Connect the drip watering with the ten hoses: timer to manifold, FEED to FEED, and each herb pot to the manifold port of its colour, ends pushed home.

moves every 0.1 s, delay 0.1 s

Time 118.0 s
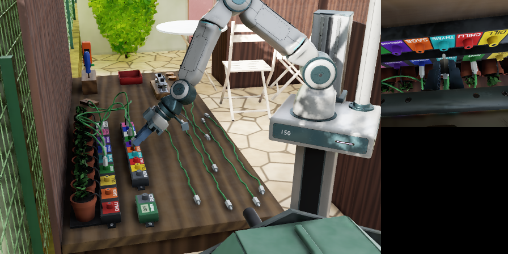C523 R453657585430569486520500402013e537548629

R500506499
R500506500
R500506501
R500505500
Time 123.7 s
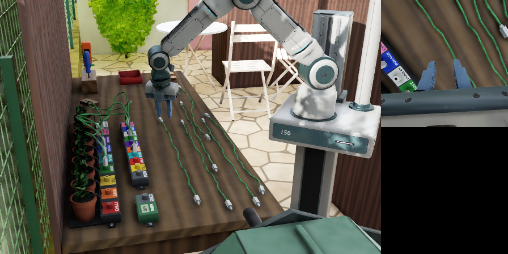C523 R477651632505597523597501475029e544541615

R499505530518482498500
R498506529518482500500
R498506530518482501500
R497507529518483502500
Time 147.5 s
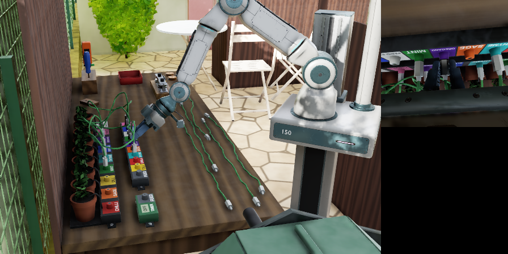C523 R448663607427566485521501402015e535551636

R498502500500500499500
R498502500500500499500
hold
hold
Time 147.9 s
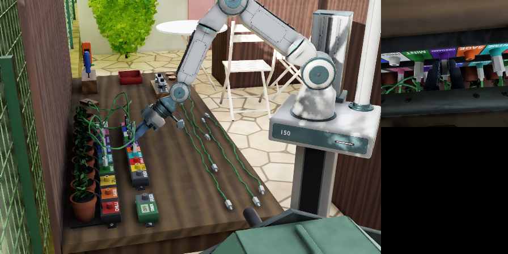C523 R448663607427566485521501402015e536550636

hold
hold
R498500500
R498498500
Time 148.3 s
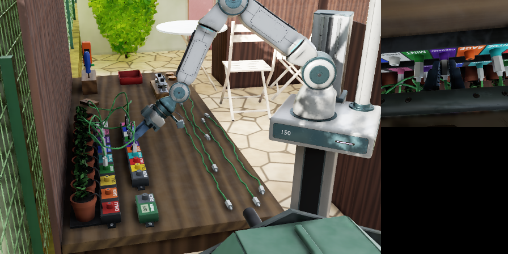C523 R448663607427566485521501402015e535551636

hold
hold
R500500500500500500500
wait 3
R500500500500500500514
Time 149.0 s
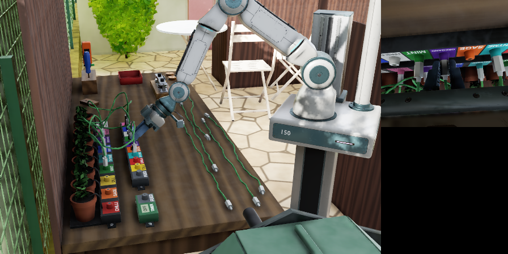C523 R448663607427567485521501402015e536550635

hold
hold
hold
hold
R504495501
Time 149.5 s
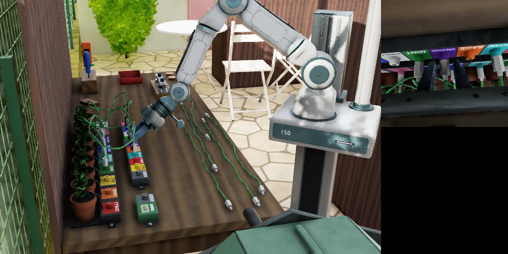C523 R448663607427567485521501402029e536550635

R509488502500500501500
R513484503500499500500
R515485504500498498500
R517487504502494494500
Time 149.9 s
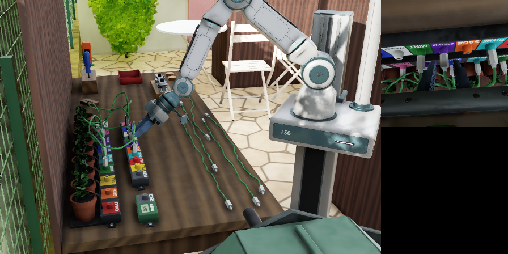C523 R452658608428567484522501402029e539546636

R518488503504489489500
R519489505505485485500
R520491508506484484500
R521492510508483484500
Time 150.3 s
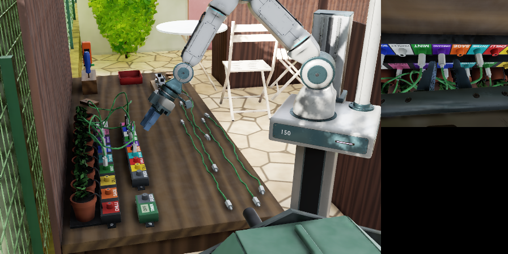C523 R460653610444579477538501408029e546540641

R521493510509483484500
R521495512510483484500
R520497514511483485500
R520498516512483486500
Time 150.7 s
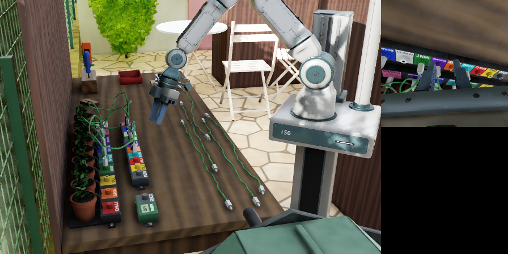C523 R469650615470593478560501420029e550537645

R520499517512483487500
R520500518513483487500
R519501518514483488500
R518502518515483489500
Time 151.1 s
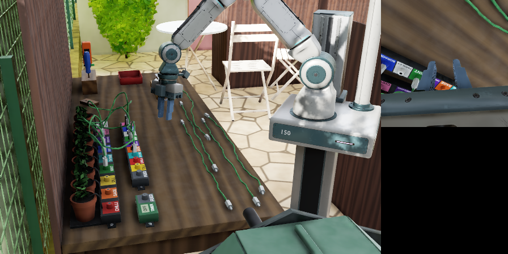C523 R478650622492599491579501438029e550537644

R517502520516483491500
R517503520517483492500
R516503520517483493500
R514503520517483493500
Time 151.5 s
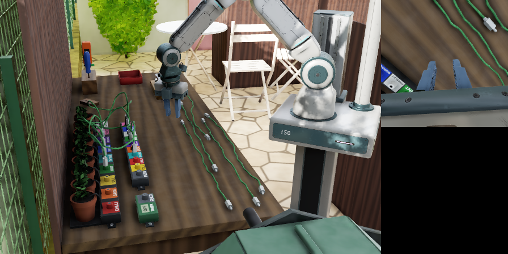C523 R485651631505599515592501460029e548537638

R513503521517483494500
R513505521518483496500
R511505521518483498500
R510506520518483499500
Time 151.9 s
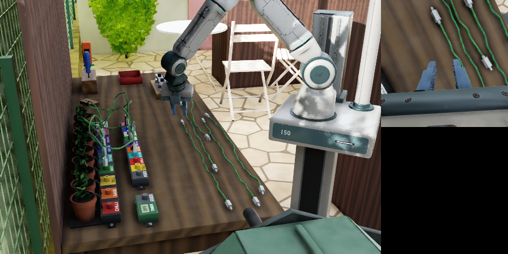C523 R491653640506591541599501485029e548537631

R508506520518483499500
R506508520518483500500
R505510519518484502500e493507482
R503512517514487502500
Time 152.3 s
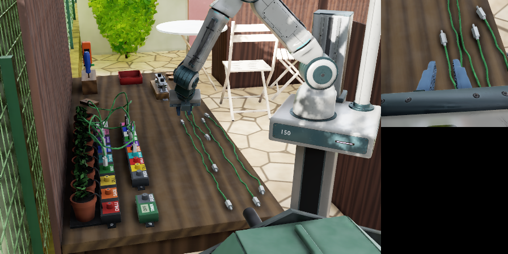C523 R494656648493577564599500510029e546537623

R501512515510491502500
R500510509505495501500
R500504503502498500500
hold
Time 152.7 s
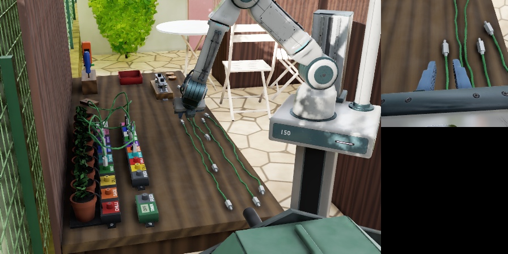C523 R495660653484568571598500522029e543541619

hold
R497505512
R495510524501500501500
R494515530
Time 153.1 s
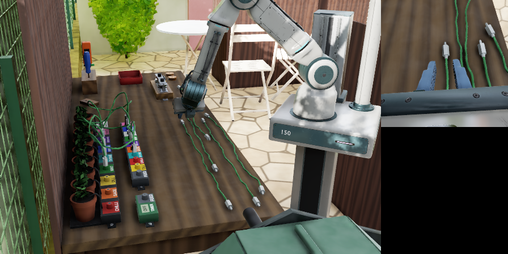C523 R494661657484568572598500522029e542542619

R495517528501500501500
R496518523
R497518516
R498516509
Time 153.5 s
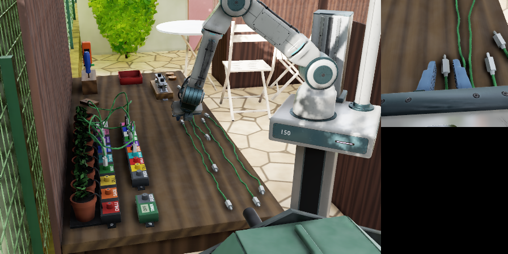C523 R492669668483567573598501522029e537548623

R499512505
R500506502
hold
hold
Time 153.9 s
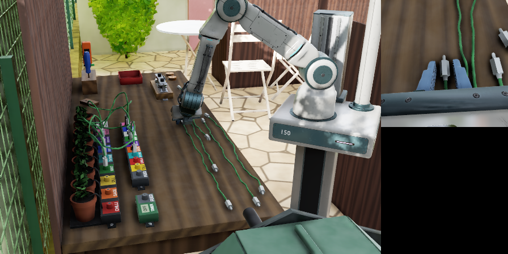C523 R492673670483567573598501522029e534552623

R500500500500500500471
hold
hold
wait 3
R500489499500501499500
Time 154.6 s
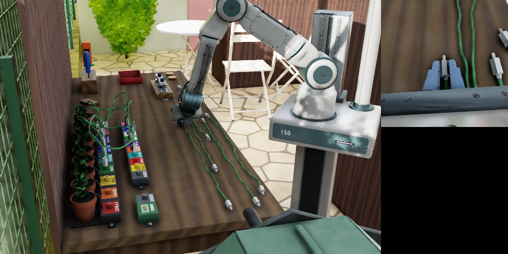C523 R492673670483567573598501522015e534552623

R500477499499502499500e513482507
R500468498495507499500e520475514
R499465497490513499500
R497464495487517499500
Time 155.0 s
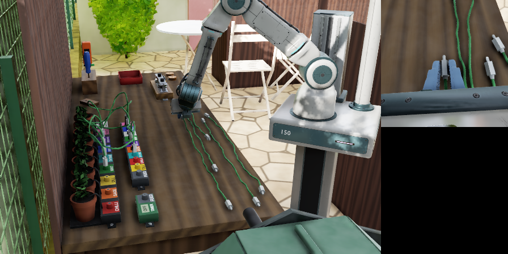C523 R492665669487569571598500517015e538546626

R495464493486519499500
R493465490485520500500
R490467487485520501500
R486469485485520502500
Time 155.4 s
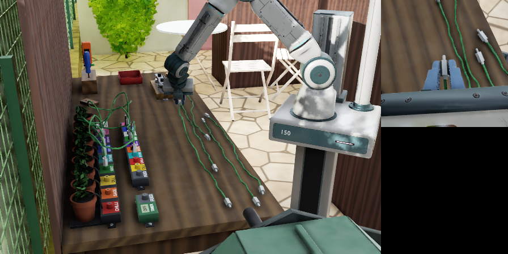C523 R490649666505582557600501490015e547537634

R482471483485520503500
R479474481486520504500
R476477480486520505500
R472480479486520507500
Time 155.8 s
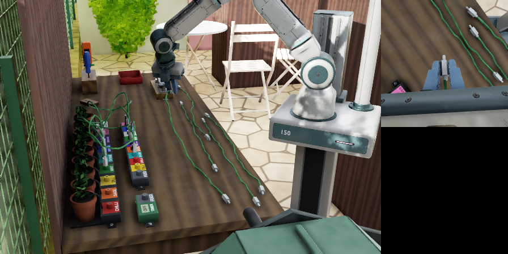C523 R482636659514593535592500462015e549536639

R469483479487520508500
R467486479488520509500e491510508
R466488480489520510500
R464489483489520510500
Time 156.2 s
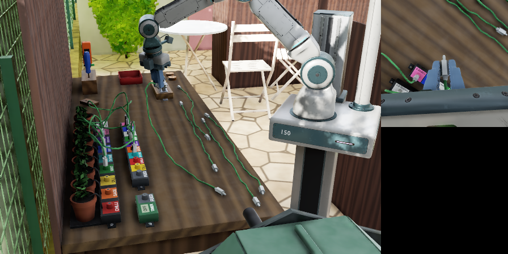C523 R469629650510599512577500436015e546540641

R462491484490519511500
R459493488491519512500
R458494492492520513500
R458496497493520514500
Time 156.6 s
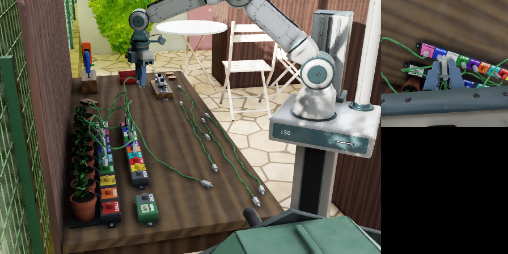C523 R453625644495600497555500417015e541545643

R458500501494520514500
R459505505495520515500
R460511508496520515500
R464517509497519515500
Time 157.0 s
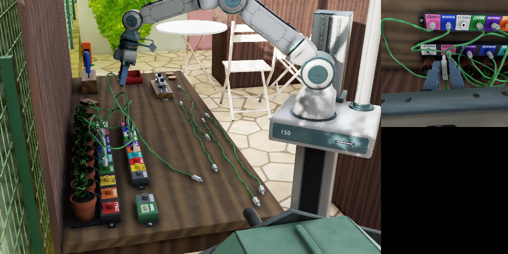C523 R435625644473596493528501404015e537551642

R468523510498519515500
R473529510499520516500
R478532509501520516500
R483535508502520515500
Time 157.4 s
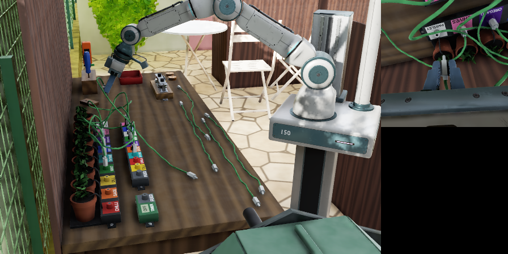C523 R421634648452588500499500400015e533556640

R486535507503519514500
R491534505503514511500
R494531503502509507500
R498526503501505504500
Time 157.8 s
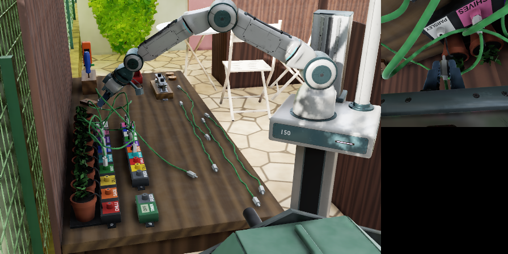C523 R414648651438576517473500404015e527562628

R499520502
R500511500501500500500
R500504500
hold
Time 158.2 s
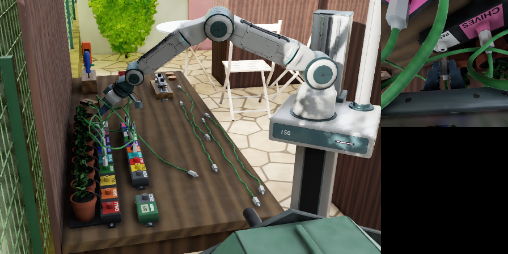C523 R413657652436574521469500405015e524568624

hold
hold
hold
R501500500
